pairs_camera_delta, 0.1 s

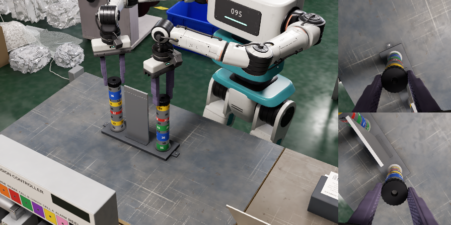R -200 -118 1690, 0 79 61, -97 16 -21, 51. L -22 -49 1604, -1 79 62, -74 41 -53, 49. Base. Camera 1187, 1 -79 -62

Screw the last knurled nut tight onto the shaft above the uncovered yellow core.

R: position x=+0 y=+0 z=+0 rotation rx=+0.1 ry=-6.3 rz=-4.9 grip=+15 | L: position x=+1 y=-1 z=+0 rotation rx=-0.2 ry=+21.3 rz=+16.6 grip=-5 | base forward=+0 left=+0 turn_left=+0.0
